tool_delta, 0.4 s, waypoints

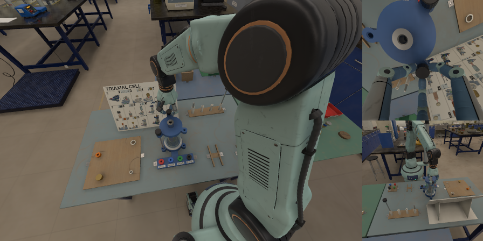R -62 486 397, -1 100 -1, -69 0 72, 32, tips 0 -23 146, 21 12 146, -22 12 147. Base. Camera 718, 0 82 57, 100 0 0

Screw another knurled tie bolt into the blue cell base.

R500500500500500392501t500499501i500500500m500500500 B500500500
